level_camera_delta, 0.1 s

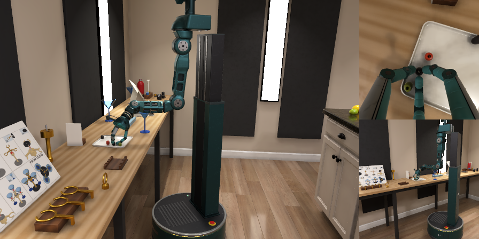R -381 563 1602, -39 91 -15, 27 27 92, 19, tips 0 -18 152, 15 9 152, -16 9 151. Base. Camera 593, 0 25 97, 100 -1 0

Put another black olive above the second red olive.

R500501500500500500496t500503501i498499501m502499502
